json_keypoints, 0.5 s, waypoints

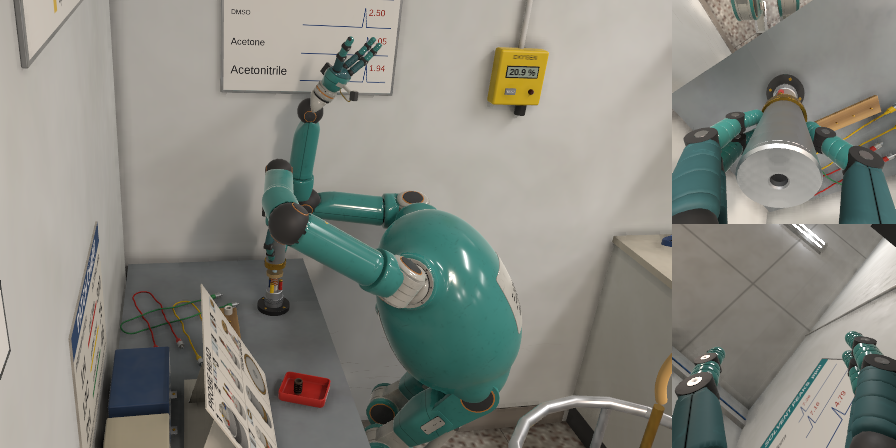R 273 -92 1556, -54 4 84, -33 -93 -17, 126, tips 0 -75 146, 12 74 147, -12 74 147. L 440 61 1000, 0 -2 -100, 15 99 -2, 43, tips 0 30 145, 12 -30 146, -12 -30 146. Base. Camera 50 1701 1872, 13 -90 -42, -98 -17 8
{"right": {"points": [337.3, -96.3, 1454.7, 296.6, -23.8, 1567.9, 248.5, -159.5, 1543.2], "thumb": [0.0, -74.9, 145.6], "index": [11.5, 73.7, 146.7], "middle": [-11.5, 73.7, 146.7]}, "left": {"points": [439.7, 63.5, 1119.8, 444.8, 91.9, 999.2, 435.3, 30.0, 1000.5], "thumb": [0.0, 29.6, 145.1], "index": [11.5, -29.9, 146.3], "middle": [-11.5, -30.1, 146.2]}, "base": [0.0, 0.0, 0.000]}

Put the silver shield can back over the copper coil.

{"right": {"points": [337.3, -96.3, 1454.7, 296.6, -23.8, 1567.9, 248.4, -159.5, 1543.2], "index": [11.5, 73.6, 146.8], "middle": [-11.5, 73.6, 146.8]}, "left": {"points": [439.4, 63.7, 1101.4, 443.3, 84.9, 981.0, 436.0, 37.3, 982.0], "thumb": [0.0, 8.7, 138.7], "index": [11.5, -12.3, 141.5], "middle": [-11.5, -12.5, 141.3]}}
